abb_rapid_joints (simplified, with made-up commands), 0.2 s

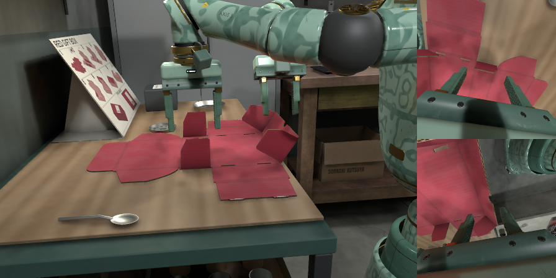R joints 92 32 -77 119 118 -98 27, 421 -35 963, 2 33 -94, -100 4 -1, 55. L joints 96 5 -72 52 120 -127 0, 619 58 969, 0 1 -100, 100 0 0, 80. Torso joints 264. Base. Camera 628 738 1163, -5 -95 -32, -100 7 -4
T_ROB_R: MoveAbsJ [91.8,32.1,-76.6,118.6,117.5,-98.0,27.4], v10, fine, tool0;
T_ROB_R: g_MoveTo 55.3;
T_ROB_L: MoveAbsJ [96.4,4.6,-71.5,52.2,120.4,-127.3,0.4], v10, fine, tool0;
T_ROB_L: g_MoveTo 80.1;
Set_torso [263.8];
Set_base [0.0,0.0,0.0];

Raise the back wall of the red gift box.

T_ROB_R: MoveAbsJ [85.9,29.4,-77.6,117.3,110.6,-96.7,25.9], v300, fine, tool0;
T_ROB_L: MoveAbsJ [96.6,4.7,-71.5,52.4,120.6,-127.7,0.1], v10, fine, tool0;
Set_torso [262.3];
Set_base [0.0,0.1,0.0];
